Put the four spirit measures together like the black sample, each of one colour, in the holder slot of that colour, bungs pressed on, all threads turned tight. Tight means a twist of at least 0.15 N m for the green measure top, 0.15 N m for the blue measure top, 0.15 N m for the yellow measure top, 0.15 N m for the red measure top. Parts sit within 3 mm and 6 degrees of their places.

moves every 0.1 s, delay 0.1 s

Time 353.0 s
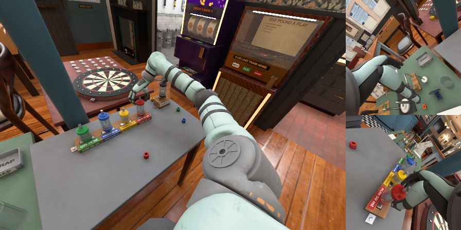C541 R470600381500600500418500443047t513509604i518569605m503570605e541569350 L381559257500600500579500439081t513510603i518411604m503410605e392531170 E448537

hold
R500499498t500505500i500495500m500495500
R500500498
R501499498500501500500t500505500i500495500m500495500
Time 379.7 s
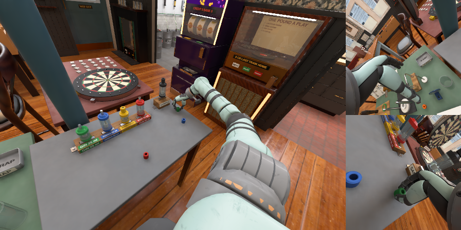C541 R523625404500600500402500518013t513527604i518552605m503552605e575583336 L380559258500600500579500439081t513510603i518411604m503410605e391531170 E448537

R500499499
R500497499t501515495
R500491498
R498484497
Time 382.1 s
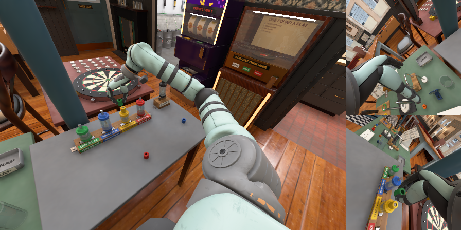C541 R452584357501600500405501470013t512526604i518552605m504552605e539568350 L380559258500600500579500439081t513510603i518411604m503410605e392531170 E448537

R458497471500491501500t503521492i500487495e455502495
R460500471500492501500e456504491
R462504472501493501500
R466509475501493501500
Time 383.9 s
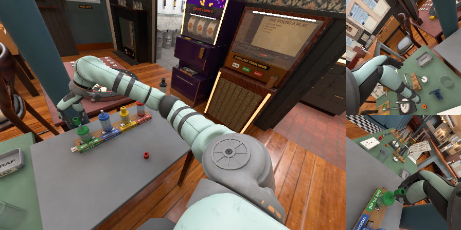C541 R421593336500600500413500450014t513526604i518552605m503552605e508575343 L380559258500600500579500439081t513510603i518411604m503410605e392531170 E448537

R502503501
R502504500
R501504499
R501504499
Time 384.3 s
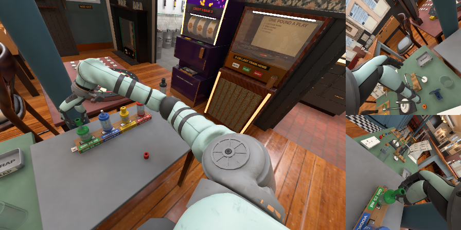C541 R421595336500600500413500450014t513526604i518552605m503552605e508576343 L380559258500600500579500439081t513510603i518411604m503410605e392531170 E448537

R501504499
R502506500t501516495i499490497
R501506500t501515495
R501507500500500499500t501517494i499489496m500493497
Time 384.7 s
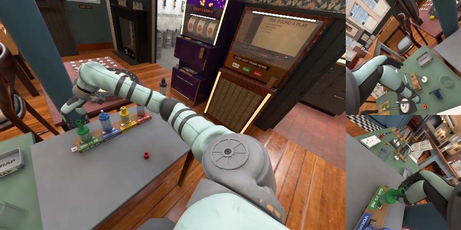C541 R421598336500600500413500450014t513526604i518552605m503552605e509577343 L380559258500600500579500439081t513510603i518411604m503410605e392531170 E448537

R502509500t501519493i500488496
R502508500t502521492i500486495m501492497
R502508500500500500500m501492497
R501509501
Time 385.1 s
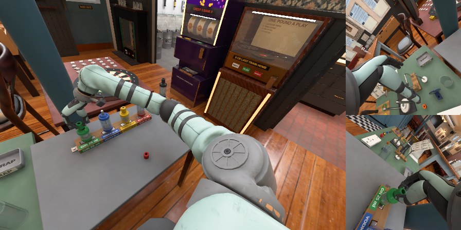C541 R421600336500600500413500450013t513527604i519551605m503552605e508579343 L380559258500600500579500439081t513510603i518411604m503410605e392531170 E448537

R501508501
hold
hold
hold
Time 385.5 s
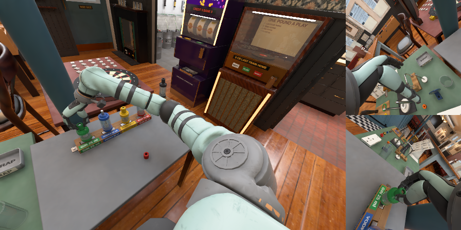C541 R421601336500600500413500450013t513527604i519551605m503552605e509579342 L380559258500600500579500439081t513510603i518411604m503410605e392531170 E448537

R501499500500500500500
hold
hold
hold
hold
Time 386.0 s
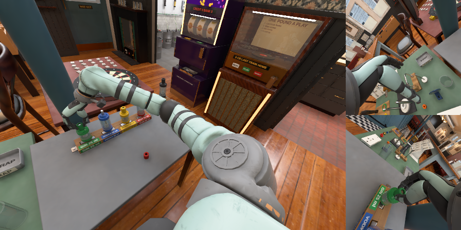C541 R421601336500600500413500450013t513526604i519551605m503552605e509579342 L380559258500600500579500439081t513510603i518411604m503410605e392531170 E448537

R501498499
hold
R501499500
hold
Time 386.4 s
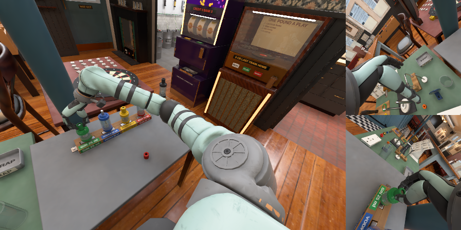C541 R421601336500600500413500450013t513526604i519551605m503552605e509579342 L380559258500600500579500439081t513510603i518411604m503410605e392531170 E448537

Rt502516495i498491497m500494498
R502501499t501506498i499497499m500498499
R502504500t500499500i500501500m500501500
Rt500499500i501501500m500501500
Rt500498500i501501500m500502500
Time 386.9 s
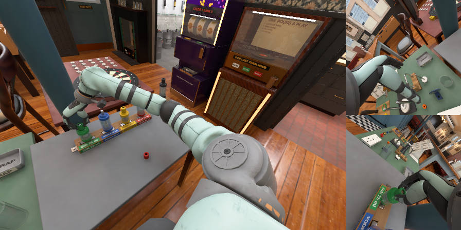C541 R421602336500600500414500450015t513526604i519553605m503553605e509580342 L380559258500600500579500439081t513510603i518411604m503410605e392531170 E448537

Rt500497500i500502500m500502500
Rt500494500i500506500m500506500
Rt500494500i499508500m500506500
Ri499506500m500504500
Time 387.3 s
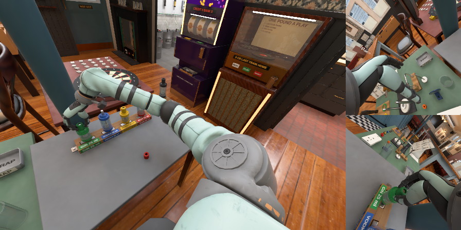C541 R421603336500600500413500450021t513522604i519555605m503557605e509580342 L380559258500600500579500439081t513510603i518411604m503410605e392531170 E448537

Ri499502500
Ri499500500
hold
R501497499
R501492499
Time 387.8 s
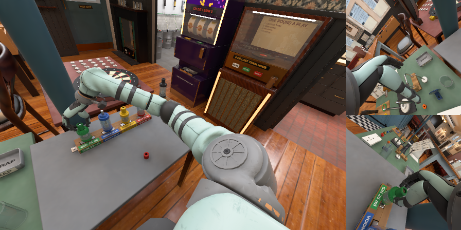C541 R421602336500600500413500450030t513518604i518561605m503561605e509580342 L380559258500600500579500439081t513510603i518411604m503410605e392531170 E448537

R502487499
R504481499
R508476498
R516478496
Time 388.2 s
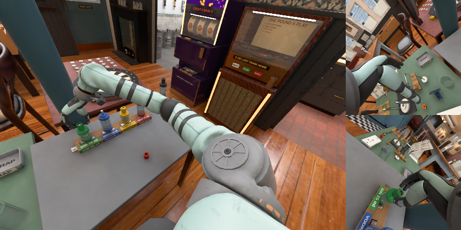C541 R422597336500600500413500450030t513518604i518561605m503561605e509577343 L380559258500600500579500439081t513510603i518411604m503410605e392531170 E448537

R526484494
R536492493
R543500492
R547508490
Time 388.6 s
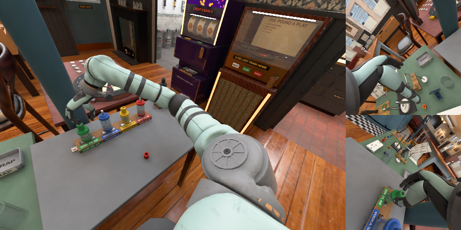C541 R432591334499600500413500450030t513518604i518561605m503561605e519575347 L380559258500600500579500439081t513510603i518411604m503410605e392531170 E448537

R548513490e545510501
R548516490e546511498
R547519490e547509495
R546521490e547508492
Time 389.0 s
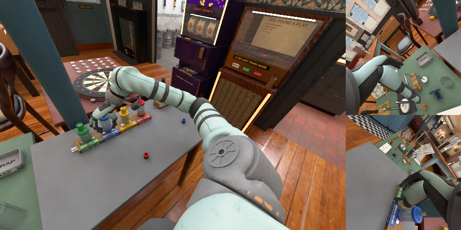C541 R452596330499600500413499450030t513518604i518561605m503561605e540578348 L380559258500600500579500439081t513510603i518411604m503410605e392531170 E448537

R545521490e546507488
R544523490e545507485
R541523491500500499500e543506483
R535521492e536506482
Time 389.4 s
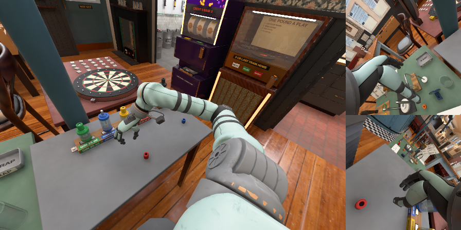C541 R472606326499600500413499450030t513518604i518561605m503561605e561581343 L380559258500600500579500439081t513510603i518411604m503410605e392531170 E448537

R529519493
R521515495
R513511497
R507505498
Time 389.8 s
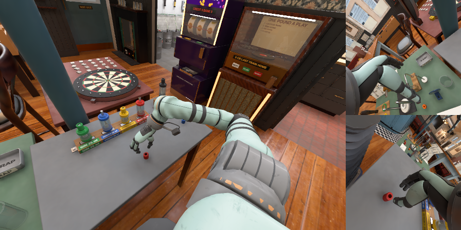C541 R484615323499600500413500450030t513518604i518561605m503561605e575584335 L380559258500600500579500439081t513510603i518411604m503410605e391531170 E448537

hold
R500499499
R500499499
hold
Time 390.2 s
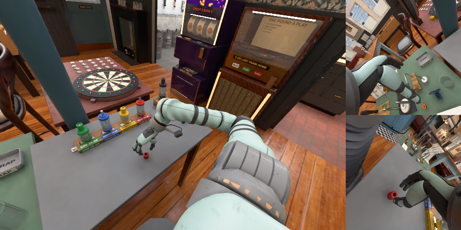C541 R486616323500600500413500450030t513518604i518561605m503561605e577585334 L380559258500600500579500439081t513510603i518411604m503410605e391531170 E448537

hold
R501504498
R500509498
R500512499
R500514499
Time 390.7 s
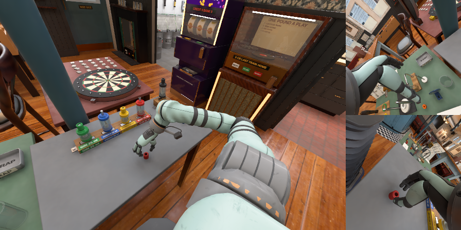C541 R486619323500600500413500450030t513518604i518561605m503561605e577586333 L380559258500600500579500439081t513510603i518411604m503410605e391531170 E448537

R501512499
R501508499
hold
hold
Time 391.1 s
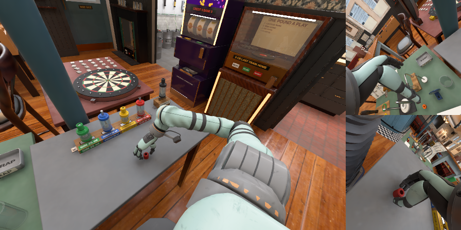C541 R486625323500600500413500450030t513518604i518561605m503561605e577590331 L380559258500600500579500439081t513510603i518411604m503410605e391531170 E448537

hold
Rt500505500i500495500m500495500
R500499499
Ri500495500m500495500
Rt500504500i500495500m500495500
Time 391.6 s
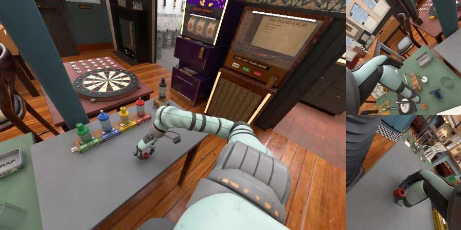C541 R486625323500600500413500450024t513521604i518557605m503557605e577590331 L380559258500600500579500439081t513510603i518411604m503410605e391531170 E448537

Rt500504500i500495500m500495500
Ri500495500m500495500
Rt500499500i500500499
Rt501507498i500495498m500498499
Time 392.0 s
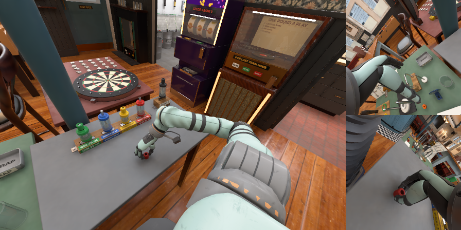C541 R486625323500600500413500450017t513524605i518553606m503553606e577590331 L380559258500600500579500439081t513510603i518411604m503410605e391531170 E448537

Rt501516495i499490497m501496498
Rt502520493i499489496m501495497
Rt501515496i499492498m500496498
R501499499t501515496i500490497m500494498
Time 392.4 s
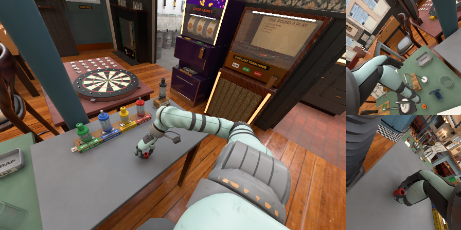C541 R486625323500600500413500450014t513525604i518552605m504552605e577590331 L380559258500600500579500439081t513510603i518411604m503410605e391531170 E448537

hold
Rt501515495
R500497500m501494497
R500492501t501516494i498490496e497499503
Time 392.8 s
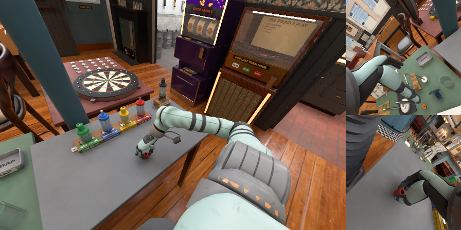C541 R486625323500600500413500450014t513526604i519551605m503552605e577590331 L380559258500600500579500439081t513510603i518411604m503410605e391531170 E448537

R499485506i498489496e496494506
R497480513500501500500t501517494e494488510
R494476522500502500500e491485513
R492473530500503500500m500493497
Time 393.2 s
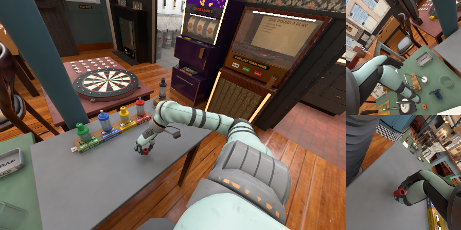C541 R485619326500600500413500451014t513525604i517551605m504552605e575587334 L380559258500600500579500439081t513510603i518411604m503410605e391531170 E448537

R491470535500504500500t502519493i500488495
R490469537500504500500t502520493i500487495
R490468539501503500500
R490469540501503500500m501493497
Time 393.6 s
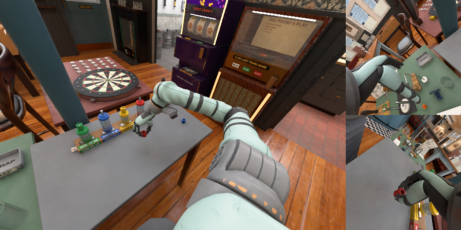C541 R481607341500600500411500455013t513526604i519551605m503551605e570578340 L380559258500600500579500439081t513510603i518411604m503410605e391531170 E448537

R489470540501504501500
R489470541501504501500
R490472540501504500500
R490474539501504500500
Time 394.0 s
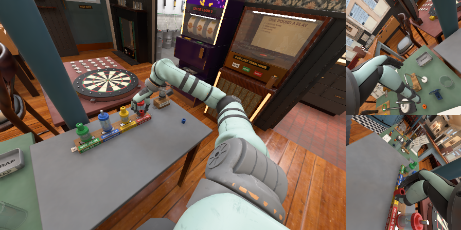C541 R476594360500600500409500460013t513526604i519551605m504552605e561570346 L380559258500600500579500439081t513510603i518411604m503410605e392531170 E448537

R490479536501503500500
R491485532501503500500
R494491524501503500500
R496499514
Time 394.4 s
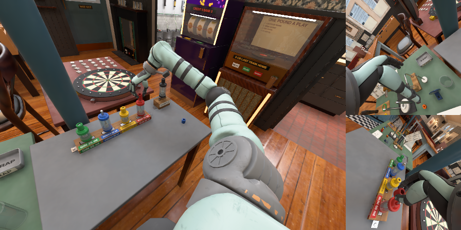C541 R472585376500600499407500464013t513526604i519551605m504552605e550565350 L380559258500600500579500439081t513510603i518411604m503410605e392531170 E448537

R498503507
hold
hold
hold
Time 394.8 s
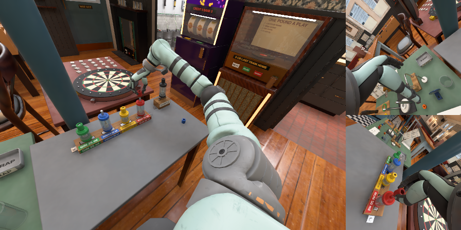C541 R470586381500600500406500465013t513526604i519551605m504552605e546565350 L380559258500600500579500439081t513510603i518411604m503410605e392531170 E448537

hold
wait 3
R500500499
R500502500499500500500
R500503500
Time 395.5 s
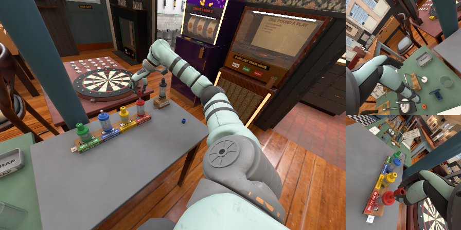C541 R470586381500600500406500465013t513526604i519551605m504552605e546565350 L380559258500600500579500439081t513510603i518411604m503410605e392531170 E448537

R500503499
R501504499
R501504499
R501505499t503520492i498487495
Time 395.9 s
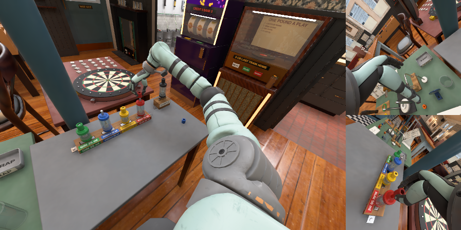C541 R470588381500600499406500465013t513526604i519551605m504552605e546566350 L380559258500600500579500439081t513510603i518411604m503410605e392531170 E448537

R500505498
R500506498
R501507499
R501509500499500500500e496509499
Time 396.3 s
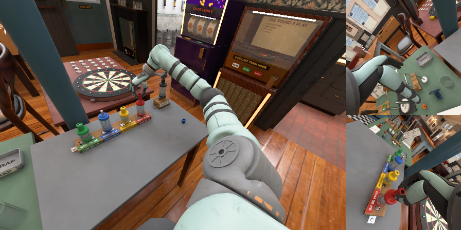C541 R470591381500600499406500465013t513526604i519551605m504551605e546568350 L380559258500600500579500439081t513510603i518411604m503410605e392531170 E448537

R500508500
R501508499
R501509499
hold
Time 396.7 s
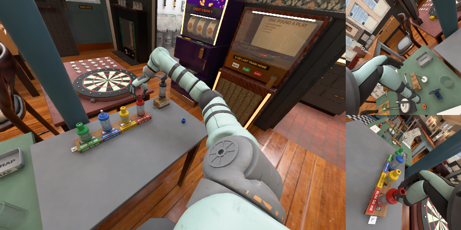C541 R470593382500600499406499465013t513526604i519551605m504551605e546570350 L380559258500600500579500439081t513510603i518411604m503410605e391531171 E448537

R500505500
hold
hold
R501499500500500500500
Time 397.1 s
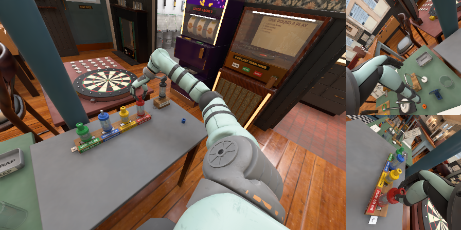C541 R470594382500600499406499465013t513526604i519551605m504551605e546570350 L380559258500600500579500439081t513510603i518411604m503410605e391531171 E448537

R500499500
hold
hold
hold
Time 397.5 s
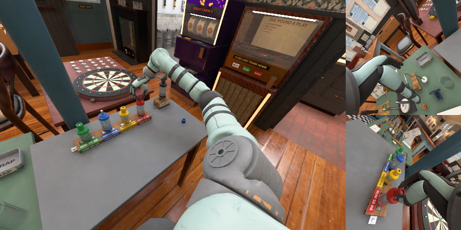C541 R470594382500600498406499466013t514526604i519551605m504551605e546570350 L380559258500600500579500439081t513510603i518411604m503410605e392531170 E448537

R501498499
hold
hold
hold
hold
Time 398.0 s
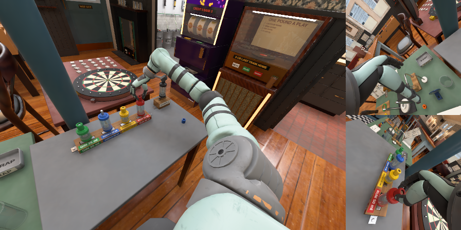C541 R470594382500600498406499465013t514526604i519551605m504551605e546570350 L380559258500600500579500439081t513510603i518411604m503410605e392531170 E448537

R501500498t501511497i499493498m500496499
R501502498t500501500i500499500m500499500
R501504498t500499500i500501500m500501500
Rt500499500i500502500m500502500
Rt500499500i500502500m500503500
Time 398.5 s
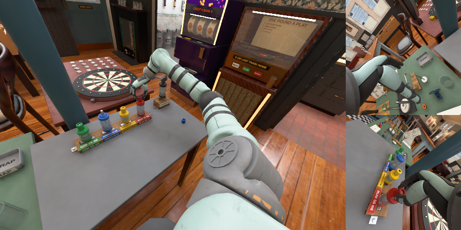C541 R470594381500600499406499466015t513524604i519552605m503552605e546570350 L380559258500600500579500439081t513510603i518411604m503410605e392531170 E448537

Rt500498500i500503500m500503500
Rt500494500i500507500m500507500
Ri499506500
Rt500496500i499505500
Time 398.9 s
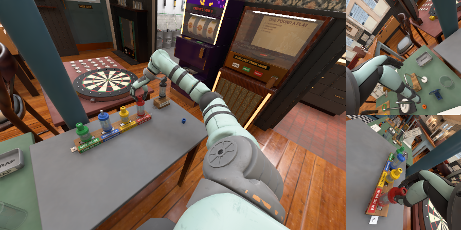C541 R470595381500600498406499465022t513522604i519556605m503556605e546571349 L380559258500600500579500439081t513510603i518411604m503410605e392531170 E448537

hold
R500498499
hold
R500496499
